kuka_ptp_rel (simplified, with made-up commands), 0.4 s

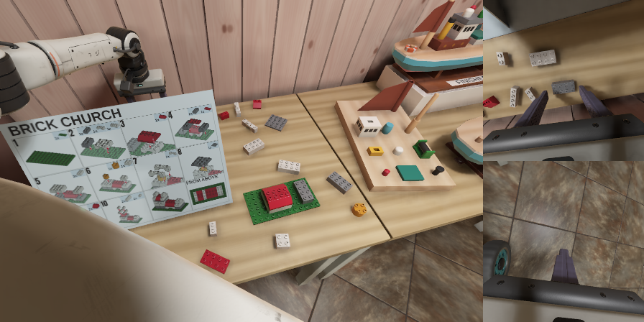R joints -16 9 9 28 -86 -3 -98, 73 -423 333, 19 -27 -94, -5 -96 26, 0. L joints 77 55 -93 50 -90 70 -148, 549 544 793, 8 6 -99, -59 81 0, 80. Torso joints 343. Base. Head 25 52. Camera 138 32 1305, 56 26 -79, 42 -91 0

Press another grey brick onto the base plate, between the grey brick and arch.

R: PTP_REL {A1 -0.01, A2 0.00, A3 0.01, A4 0.01, A5 0.04, A6 0.00, A7 -0.05}
L: PTP_REL {A1 -0.18, A2 -0.15, A3 0.01, A4 -0.35, A5 0.08, A6 -0.17, A7 -0.20}
